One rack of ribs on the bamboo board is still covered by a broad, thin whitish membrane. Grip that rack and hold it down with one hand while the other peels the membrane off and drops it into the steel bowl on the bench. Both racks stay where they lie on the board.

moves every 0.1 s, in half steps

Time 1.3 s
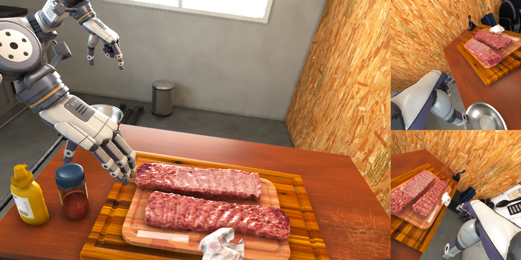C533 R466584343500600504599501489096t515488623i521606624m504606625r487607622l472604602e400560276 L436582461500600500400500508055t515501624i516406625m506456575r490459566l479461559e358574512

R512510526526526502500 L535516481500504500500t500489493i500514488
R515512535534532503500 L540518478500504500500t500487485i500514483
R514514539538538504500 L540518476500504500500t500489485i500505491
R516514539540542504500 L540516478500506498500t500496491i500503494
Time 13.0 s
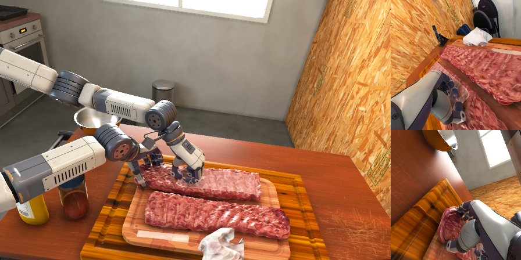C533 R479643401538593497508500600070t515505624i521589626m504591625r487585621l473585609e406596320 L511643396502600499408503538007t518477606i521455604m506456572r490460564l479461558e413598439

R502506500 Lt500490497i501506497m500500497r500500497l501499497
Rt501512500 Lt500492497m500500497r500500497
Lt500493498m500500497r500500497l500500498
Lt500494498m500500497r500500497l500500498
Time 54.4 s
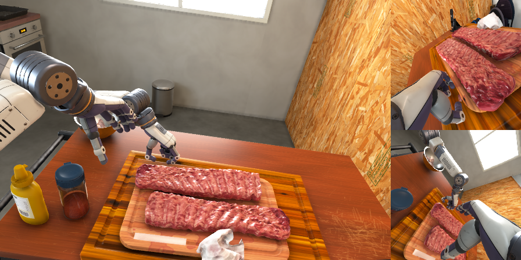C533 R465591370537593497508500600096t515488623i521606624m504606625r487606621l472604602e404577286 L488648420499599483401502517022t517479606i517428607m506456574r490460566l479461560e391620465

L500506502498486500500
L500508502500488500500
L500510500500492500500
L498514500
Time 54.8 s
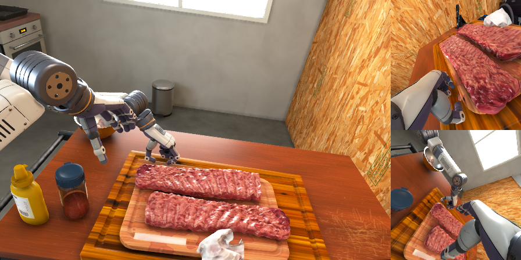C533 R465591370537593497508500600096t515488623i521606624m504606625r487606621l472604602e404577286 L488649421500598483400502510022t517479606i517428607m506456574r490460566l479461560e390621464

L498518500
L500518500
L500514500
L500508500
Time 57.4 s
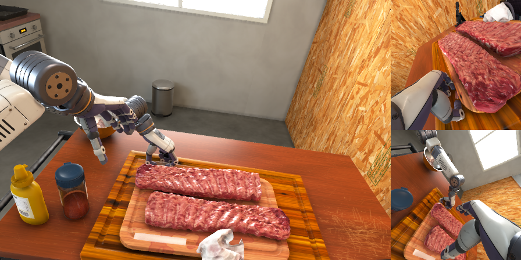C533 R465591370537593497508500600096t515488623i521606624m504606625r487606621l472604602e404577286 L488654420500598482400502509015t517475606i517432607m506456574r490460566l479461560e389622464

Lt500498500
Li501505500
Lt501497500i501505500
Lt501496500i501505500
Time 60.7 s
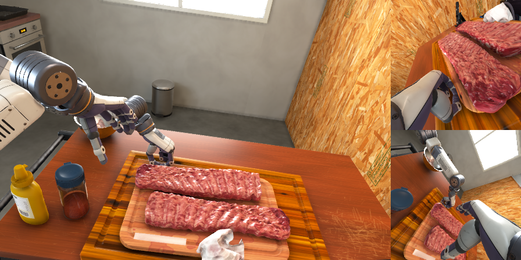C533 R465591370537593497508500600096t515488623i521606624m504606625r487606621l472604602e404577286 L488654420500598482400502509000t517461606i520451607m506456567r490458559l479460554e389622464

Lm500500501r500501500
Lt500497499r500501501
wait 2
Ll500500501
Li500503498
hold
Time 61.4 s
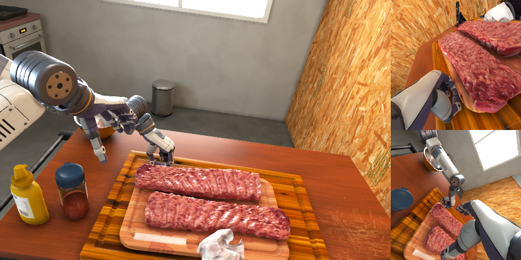C533 R465591370537593497508500600096t515488623i521606624m504606625r487606621l472604602e404577286 L488654421500598482400502509000t517461606i520451607m506456568r490459560l478460555e389622464

Lm500500499r499499499l501500499
hold
hold
hold
Ll500499499
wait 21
L500494500
L500488500
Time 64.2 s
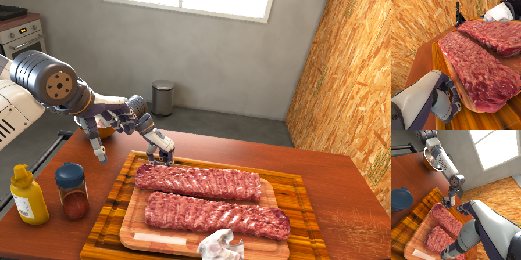C533 R465591370537593497508500600096t515488623i521606624m504606625r487606621l472604602e404577286 L488654421500598482400502509000t517461606i520451607m506456567r490458559l478459553e389622464

L502482500
L502478502t501496498
L501474504
L501476504
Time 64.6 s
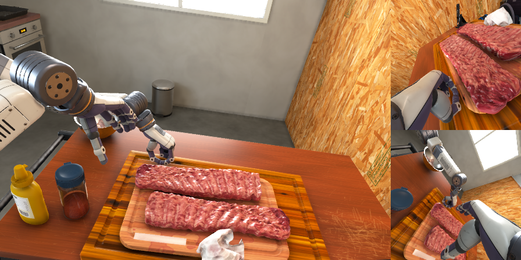C533 R465591370537593497508500600096t515488623i521606624m504606625r487606621l472604602e404577286 L488649421500598482400502509000t517461606i520451608m506456567r490458559l478459553e390621465

L499480504
L499484504
Li500501498
hold
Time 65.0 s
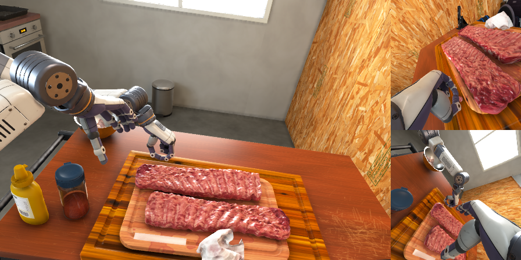C533 R465591370537593497508500600096t515488623i521606624m504606625r487606621l472604602e404577286 L488646422500598482400502509000t517461606i520451607m506456567r490458559l478459553e390620465

Lt501497499i500501499l501501501
Lm500500501r500501501
Lt501498499i500501499
L500498500i500501499
hold
Lt501499499
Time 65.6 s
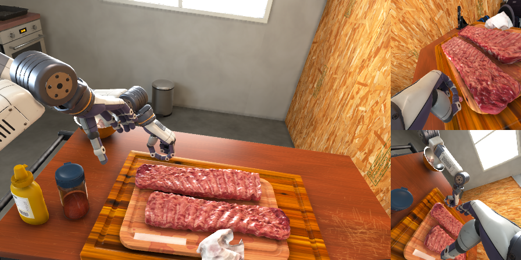C533 R465591370537593497508500600096t515488623i521606624m504606625r487606621l472604602e404577286 L488646422500598482400502509000t517461606i519449607m506456568r490459560l479460554e391620465

hold
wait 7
L500490502i500501499l500500501
L497476504t500505502i499493501m500500502r500500502
L496452510t499515502i498484501r500501503l500500503
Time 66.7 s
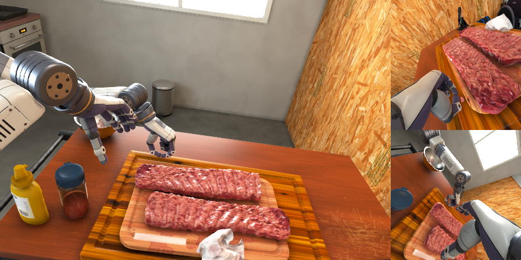C533 R465591370537593497508500600096t515488623i521606624m504606625r487606621l472604602e404577286 L488644422500598482400502509000t517462606i519448607m506456568r490459561l478460555e391619466

L492434515t498521501i497475501m500500502r500502504l500500503
L484422526t498517500m500500502
L476422535i499488499m500500505r500500502l500500502
L466424545t499504499
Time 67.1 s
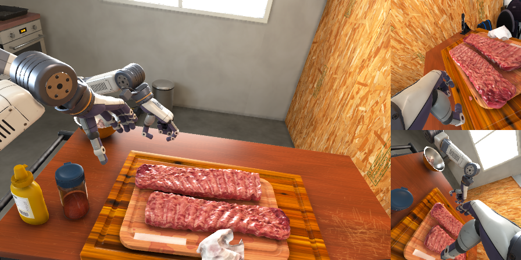C533 R465591370537593497508500600096t515488623i521606624m504606625r487606621l472604602e404577286 L484627428501598482400502509028t515482607i516423608m506457573r490461565l478460558e392615470

L459430552500500502500t501502499r500499501
L457434556r500499501
L457436556t501500500l501501501
L457436554
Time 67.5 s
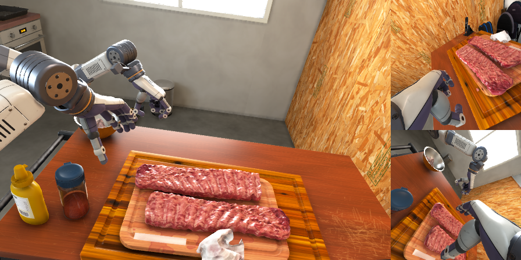C533 R465591370537593497508500600096t515488623i521606624m504606625r487606621l472604602e404577286 L475614439500598482400502508029t516484607i516422607m506456574r490460566l479461559e388611480

L462444548
L472458536
L482474521
L492488509
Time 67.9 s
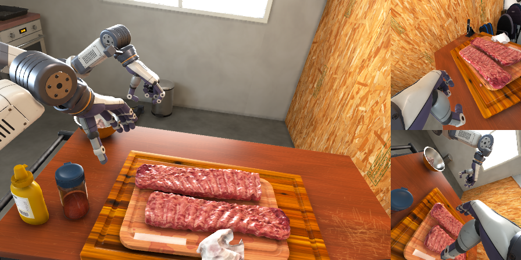C533 R465591370537593497508500600096t515488623i521606624m504606625r487606621l472604602e404577286 L470606445500598482400502509029t516483607i516422607m506456574r490460566l479461560e385607485

L497496504
hold
hold
hold
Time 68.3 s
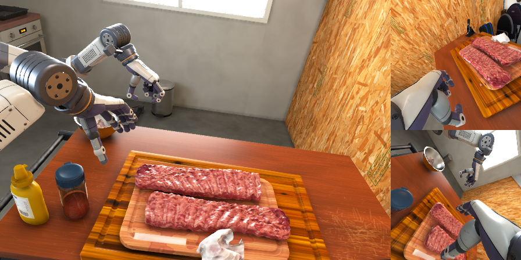C533 R465591370537593497508500600096t515488623i521606624m504606625r487606621l472604602e404577286 L470606445500598482400501509029t516483607i516422607m506456574r490460566l479461560e385607486

hold
hold
hold
hold
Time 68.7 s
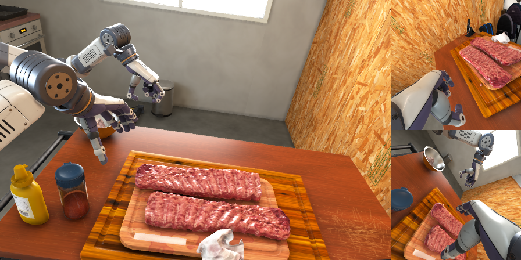C533 R465591370537593497508500600096t515488623i521606624m504606625r487606621l472604602e404577286 L470606445500598482400501509029t516483607i516422607m506456574r490460566l479461560e385607486

hold
hold
hold
hold
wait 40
done
